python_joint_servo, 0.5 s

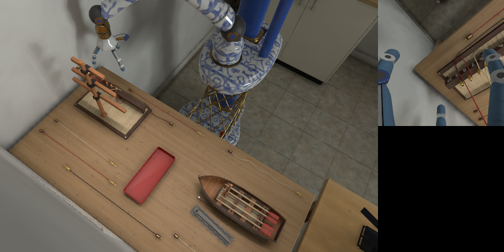R joints 60 45 13 77 -10 59 -65, 405 -437 154, 0 0 -100, 94 34 0, 142, tips 0 -82 146, 71 41 147, -71 41 146. Torso joints 590. Base. Camera 964 316 1152, -42 -22 -88, -55 83 6
arm.servo_j([1.041, 0.790, 0.225, 1.345, -0.182, 1.029, -1.130])
arm.gripper.move(0.142)
arm.move_thumb(0.000, -0.082, 0.146)
arm.move_index(0.071, 0.041, 0.147)
arm.move_middle(-0.071, 0.041, 0.146)
torso.move(0.590)
base.move(0.000, 0.000, 0.000)

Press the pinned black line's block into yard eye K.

arm.servo_j([1.009, 0.751, 0.210, 1.378, -0.138, 1.065, -1.002])
arm.gripper.move(0.112)
arm.move_thumb(0.000, -0.065, 0.146)
arm.move_index(0.054, 0.032, 0.146)
arm.move_middle(-0.053, 0.030, 0.147)
